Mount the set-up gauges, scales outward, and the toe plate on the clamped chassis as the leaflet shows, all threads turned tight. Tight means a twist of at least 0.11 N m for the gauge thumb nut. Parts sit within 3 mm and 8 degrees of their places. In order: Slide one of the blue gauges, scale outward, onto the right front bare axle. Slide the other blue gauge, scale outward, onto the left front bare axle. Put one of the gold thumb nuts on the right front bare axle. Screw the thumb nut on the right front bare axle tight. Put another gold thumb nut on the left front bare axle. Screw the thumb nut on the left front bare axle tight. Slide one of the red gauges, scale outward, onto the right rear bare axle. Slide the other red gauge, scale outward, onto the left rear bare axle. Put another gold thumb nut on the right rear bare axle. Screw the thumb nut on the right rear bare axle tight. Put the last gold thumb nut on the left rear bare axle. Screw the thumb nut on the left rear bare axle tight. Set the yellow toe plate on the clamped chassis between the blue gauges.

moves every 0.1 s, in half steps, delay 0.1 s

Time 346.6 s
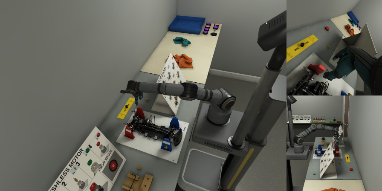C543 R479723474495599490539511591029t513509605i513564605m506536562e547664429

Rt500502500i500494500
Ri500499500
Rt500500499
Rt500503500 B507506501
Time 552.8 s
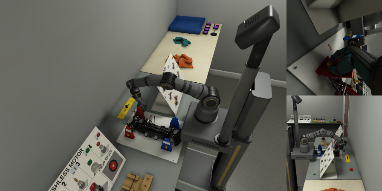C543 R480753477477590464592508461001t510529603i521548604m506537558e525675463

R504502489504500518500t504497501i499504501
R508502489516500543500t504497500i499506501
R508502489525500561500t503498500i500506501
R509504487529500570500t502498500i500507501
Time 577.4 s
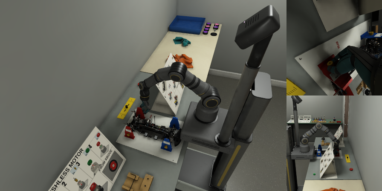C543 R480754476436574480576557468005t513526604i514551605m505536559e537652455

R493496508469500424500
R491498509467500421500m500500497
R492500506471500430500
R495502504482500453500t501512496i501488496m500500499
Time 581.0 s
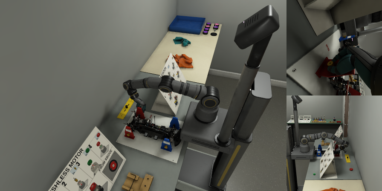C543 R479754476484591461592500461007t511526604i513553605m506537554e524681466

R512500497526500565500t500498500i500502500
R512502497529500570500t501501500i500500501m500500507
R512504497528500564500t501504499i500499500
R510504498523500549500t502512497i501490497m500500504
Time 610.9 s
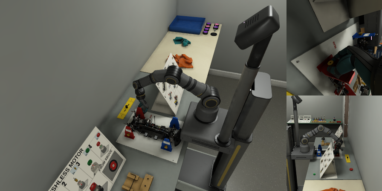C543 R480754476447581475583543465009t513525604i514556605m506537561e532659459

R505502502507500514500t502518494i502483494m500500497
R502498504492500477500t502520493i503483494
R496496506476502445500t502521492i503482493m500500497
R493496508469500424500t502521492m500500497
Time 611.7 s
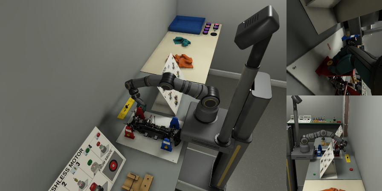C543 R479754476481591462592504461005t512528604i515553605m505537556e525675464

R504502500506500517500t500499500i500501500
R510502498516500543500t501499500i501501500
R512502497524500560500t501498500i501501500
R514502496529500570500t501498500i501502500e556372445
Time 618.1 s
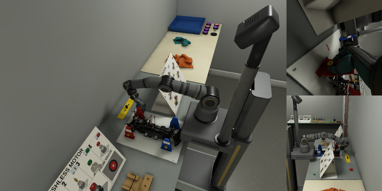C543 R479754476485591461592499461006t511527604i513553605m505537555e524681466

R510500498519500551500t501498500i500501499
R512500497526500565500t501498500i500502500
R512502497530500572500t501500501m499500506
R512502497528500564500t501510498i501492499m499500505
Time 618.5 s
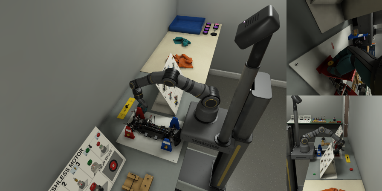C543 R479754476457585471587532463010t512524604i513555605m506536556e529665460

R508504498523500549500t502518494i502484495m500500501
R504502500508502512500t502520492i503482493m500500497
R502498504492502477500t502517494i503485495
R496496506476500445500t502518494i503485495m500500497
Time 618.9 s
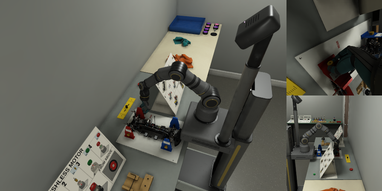C543 R480754475438575480577555467005t513527604i513552604m505536558e537652456

R493496508469500426500t502519493i502484494
R490498507468500422500t502521492i502481493m500500497
R491500504472500431500t504521492i503481492
R495502503481500456500t502511496i502489496m500500499
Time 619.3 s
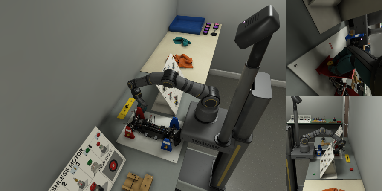C543 R479753476477590463592508461003t511529603i513553605m505536555e525674464

R500504500493500486500t501500500i501499500m500500501
R505504497508500516500t501498501i500501500
R510502498518500542500t501498501i500501500
R512502497526500559500t501498500i500501500m500500501
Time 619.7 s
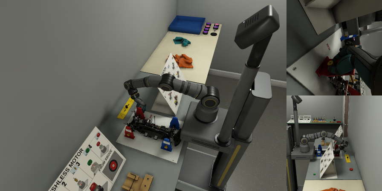C543 R479754476474590465591511461008t512526604i513555605m505536555e526673464

R512502497528500569500t500498500i500502500
R512502497529500566500t501500500i500496500m500500507
R510504498525500557500t501507499i500494499m500500506
R507502501514500529500t502515496i502486496m500501502
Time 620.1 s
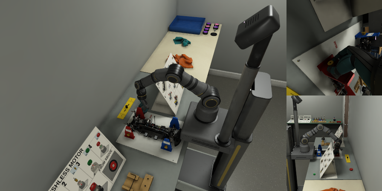C543 R480754476443579477580548466008t512525604i513555605m505536560e534656458

R502500504498500492500t502516495i502486495m500500497
R498496505482500458500i502487495m500500497
R494496505472500431500t502517495i502486495m500500497
R492496506467500421500t502519493i502484494m500500497
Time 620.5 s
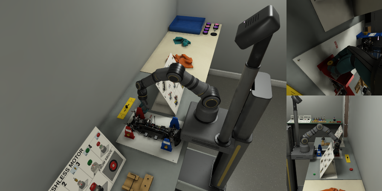C543 R480754476453584473586537464005t512527604i514553605m505536558e532659459

R490500507470500428500t503520492i503482493
R489502505477500442500t503521492i503480492m500500497
R495506503486500465500t504520492
R498506501i501479491
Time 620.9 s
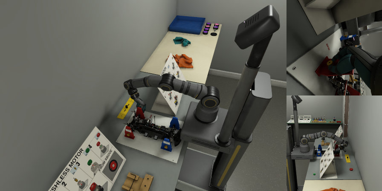C543 R479753476486591460592498461002t511530603i515553605m505536554e524683468

hold
Rt505518493m500501499
hold
R501506497500500500500t505514495i503484494
R504506498503500507500t502505499i501494499
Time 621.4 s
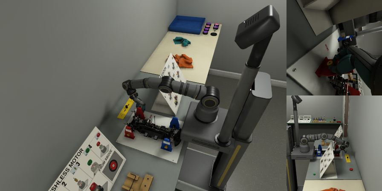C543 R479753476487590459592496461003t510530603i513553605m505537553e524685468

R505506497509500518500t500499500i499500500m500499501
R509506496515500537500t500499500i499501500
R513504494521500554500t500499500i500501500e533376444
R513504494528500569500t500499500i500502500
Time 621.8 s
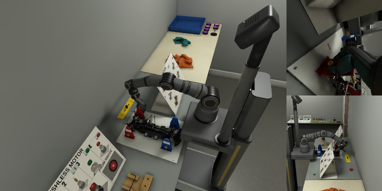C543 R479754476469589466591517461007t511527604i513556606m505536554e527670463

R514502496531500571500t502502500i500496499m500500508
R512502497527500562500t502511497i501487496m500500506
R508502498520500543500t503519494i503479493m500501502
R504500503503500507500t502520493i503481493m500500497
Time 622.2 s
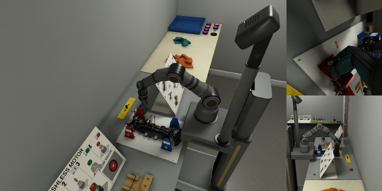C543 R480754476437575480577555467006t513526604i513552605m505536559e536652456

R500496504488500470500t502522491i503481492
R494494505475500439500m500500497
R492494506469500424500
R492496506469500424500m500500498
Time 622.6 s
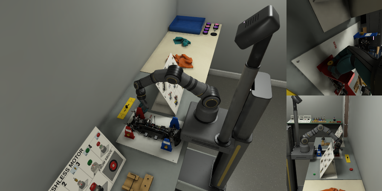C543 R479754476459587471588529462004t512528604i513553605m506537555e529663459

R491500504474500435500t503519492m500500498
Rt502509497i502490497m500500499
R500504500497500493500t501499500i500501500m500500501
R505504497509500524500t501498501
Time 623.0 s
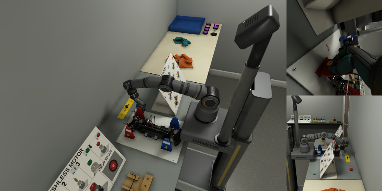C543 R479754476484591461592500461005t510528603i513554605m506536554e524681466

R509502496518500547500t501498501i500501500
R512502497525500563500t501498500i500501500
R512502497529500570500t501499500m500500503
R512502497529500566500t501509498i501492498m500500506
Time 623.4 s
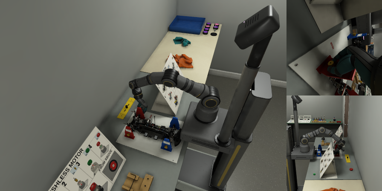C543 R479754476453584473586535463009t512525604i513556605m506536556e531660459

R510502498525500552500t502517495i502483495m500500503
R504502500510500522500t502519494i503482494m500501498
R502498504495500485500t502519493i503482493m500500497
R496496506479500450500t502520492m500500497
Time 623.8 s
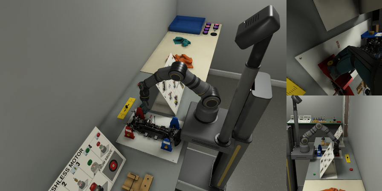C543 R480754476439576479578553467005t513527604i513553605m506537557e536653457

R493496508470500428500i503482493m500500497
R490496507468500422500t502521492i503481493
R492500506471500430500t503520492i503481492
R493502503479500450500t503513496i503486495
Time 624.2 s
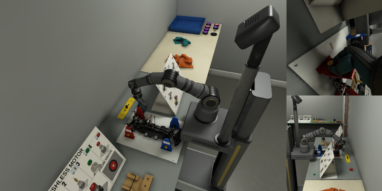C543 R479753476475590464592510461003t511529603i513553605m506537554e526674464

R498504501492500479500t501502500i501496499
R504504498505500511500t501498500i500501500m500500501
R509504496516500539500t501498500i500501500
R512502497523500558500t501498500i500501500
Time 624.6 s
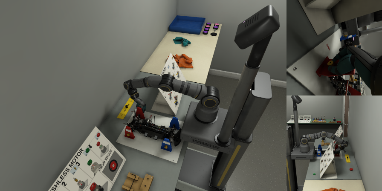C543 R479754476479590463592505461007t511527604i513555605m506537555e525679466

R512502497528500569500t500498500i500502500
R512502497530500568500t501498501i500497500m499500508
R510502498526500559500t502504500i501495499m499500507
R508502498517500536500t502513497i502486496m500500503
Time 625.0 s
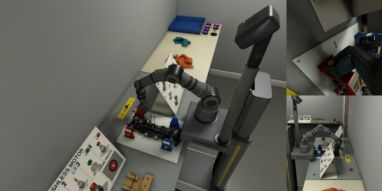C543 R479754476444580477581547465009t512525604i513555605m505536559e533657458

R504500503502500499500t502519493i503482493m500500497
R498498505485500463500t502517494m500500497
R494496507474500435500t502518493i503482493m500500497
R491496509468500422500t502519493i503481493m500500497
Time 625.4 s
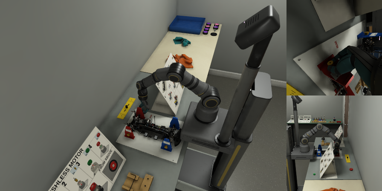C543 R480754476446581476582544465005t512527604i514553605m505536558e535654457

R490498507469500426500t503520492i503480492
R491502504475500439500t503516494i501482493m500500498
R497504504487500468500t501506498i497491497m500500501
R503504501499500498500t501498500i497499499
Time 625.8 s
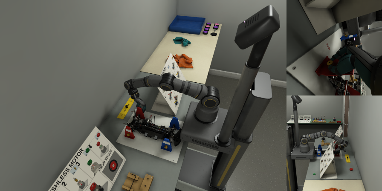C543 R479753476483591461592501461003t511529603i517554605m505536555e525677465

R505504497511500528500t502497501i500501500
R509504496521500550500t502497501i500501500
R511502495526500565500t501498501i499502500
R512502497530500572500t502500501i498500500m500500506
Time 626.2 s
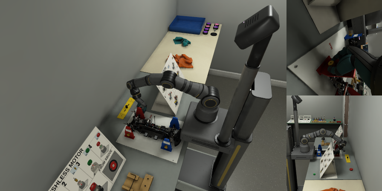C543 R479754476466588468590520462008t512525604i515555605m505536557e527671463

R510502498528500564500t501509498i499491497m500500504
R509502500523500549500t502517494i501483494m500501500
R505500502509500514500m500500497
R502496504492500477500t501516494i502484495
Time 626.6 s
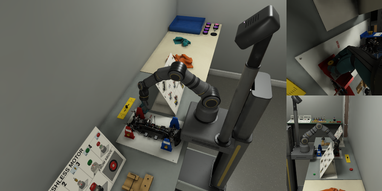C543 R480754476436574481576557468005t513528604i513553604m505537559e537652457

R496494506476500445500t502518494i503482494m500500497
R492494506469500424500t502519493i503481493
R492496506468500422500t502520492m500500497
R491500504473500433500i504480492
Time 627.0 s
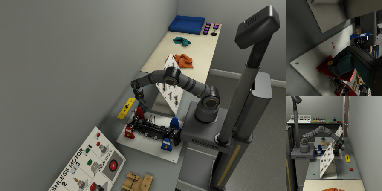C543 R479754476463588469589524462004t512528604i513553605m505537556e530662460

R495502503482500458500t502511496i502489496m500500499
R500502500494500487500t501500500i499499500m500500501
R504504498506500517500t501498501i498500500
R507502497516500543500t501498501i499501500
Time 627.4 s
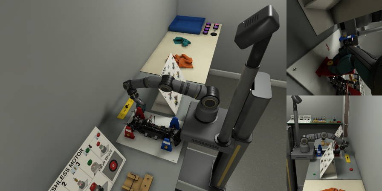C543 R479754476483591461592500461006t511527604i513555605m505536555e524681467

R511502495524500560500t501498500i500502500e541372445
R512502497529500570500t500498500i500502500e556372445
R512502497530500568500t501507498i501492498m500500506
R511502499526500556500t502516495i503483495m500500504
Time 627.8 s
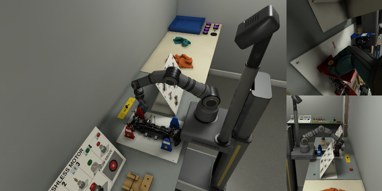C543 R479754476451583474585539464009t512525604i513557605m505536556e530662459

R507500501514500529500t502519493i503480493m500501500
R504498503498500492500t501515495i502485495m500500497
R498496505482500458500t501517494i502484494
R494494507472500431500t502518494m500500497
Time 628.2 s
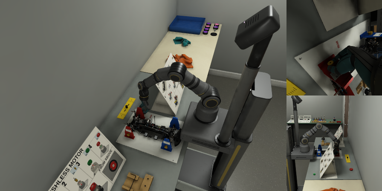C543 R480754476444580477581547466005t513527604i513553605m506536557e534655457

R490494507468500422500i503484494
R490498507470500428500i503483494m500500498
R489502505475500443500t503520492i503481492m500500498
R495502503486500465500t504520492i503479491m500501498
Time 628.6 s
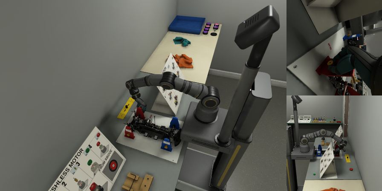C543 R479754476478590463592506461004t511529604i513554605m506537555e526673463

hold
Rt505518493
hold
hold
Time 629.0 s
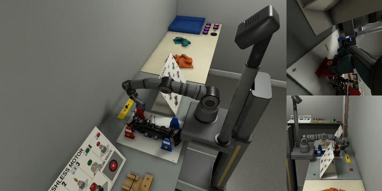C543 R479753476488591459592495461003t511530603i513553605m506538553e524685468

R502506499502500510500t503510497i502489497
R505504497508500521500t500501500i499500500
R507504497516500539500t500499500i500501500
R511504495524500555500t500499500i500501500
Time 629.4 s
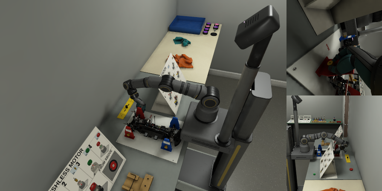C543 R479754476481590462592503461006t511528604i513555605m506538553e524681467

R511506495528500569500t500498500i500501500
R513504494530500572500t502501500i501496499m500499509
R509504496527500562500t502511497i502488496m500499508
R505502497521500545500t503519493i503480493m500500503
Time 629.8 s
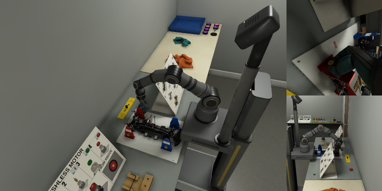C543 R479754476445580476582545465007t512526604i513555605m506536558e532659458

R503502501512500525500t501516495i502486496m500500497
Rt501516494i502486495m500500497
R499498503496500491500t501517494i503485495m500500497
R499496503490500474500
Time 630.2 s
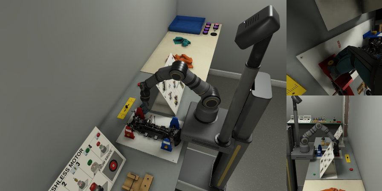C543 R479754476435573481575559468005t513528604i513553605m506537556e538651457

R495494504480500454500t501517494i503484495m500500498
R494494507475500437500t501519493i502483494m500500498
R493496508471500430500t501520492i502480492
R492498506472500431500t502520492m500501498
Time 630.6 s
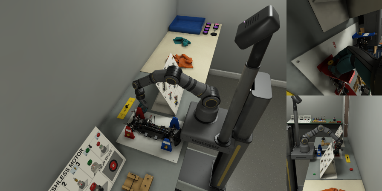C543 R479754476457586472588531463004t512529604i513554605m506537554e532660459

R493500503476500445500
R494502501484500461500t503514495i503484494
R496502500490500478500t502505499i501494499m500500501
Rt501499500i500501500m500499501
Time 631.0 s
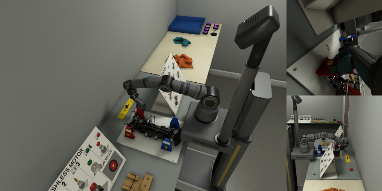C543 R479753476486591460592497461004t510530603i513554605m506538553e524681467

Rt501498500i500501500
Rt501498500i500501500
Rt500498500i500502500
Rt500494501i500505500m500500501
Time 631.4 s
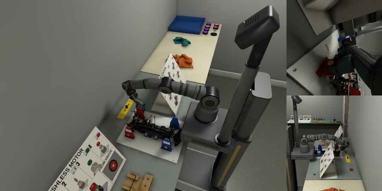C543 R479754476488590459592494461008t511527603i513557605m506537554e524686469

Rt501492501m500500505
Rt501491501i500502500
Rt501493500m499500505
R502500499501500502500t500498500i500499500m499500504
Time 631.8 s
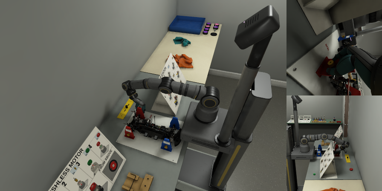C543 R479754476488590459592495461017t512519604i513560605m506537558e524686469

R504500500504500509500t500501500m500500503
R506498499508500521500
R509498500516500539500m500500501
R513498498524500555500m500500501
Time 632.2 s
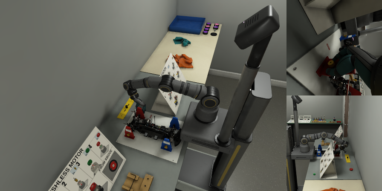C543 R479754476481590462592503461017t513518604i513560605m505536561e524681467

R512500497529500566500
R514502496529500570500t500503500i500497500
R510504498526500561500t500505500i500495500
R508504498521500545500i500495500
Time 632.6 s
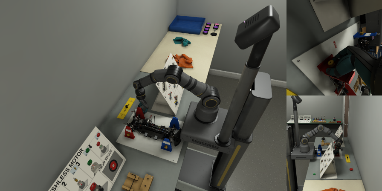C543 R479754476446580476582545465015t513520604i513558605m505536562e532658459

R504502500515500526500t500504500i500494500
Rt500504500i501494500
Rt500504500i500499500
Rt500504500i500500499
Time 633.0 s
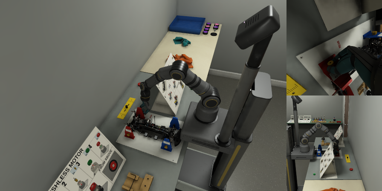C543 R480754476433572482574560469008t513525605i513554606m505536562e538650457

Rt500504499i501492498
Rt501511496i503482495m500500498
Rt502519493i504475491m500500497
R499500503497500499500t502521491i504475489
R497498504494500487500m500500497
R498496505488500475500
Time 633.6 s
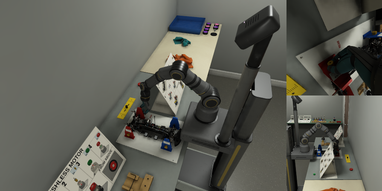C543 R480754475434573481574560469005t513527604i514553606m506537559e538651457

R496494506480500454500t502520492m500500497
R494494507473500438500
R490496507471500430500
R490498507472500431500m500500498
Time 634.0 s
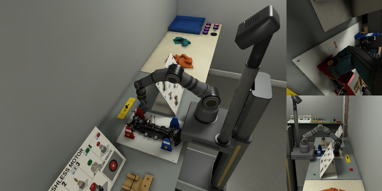C543 R479754476457586471587532463004t512528604i515553606m506537556e529665461

R491498504478500444500
R493500503483500459500t503514495i501481492
R496500502490500478500t501504499i500493498m500500501
Rt500499500i501500500
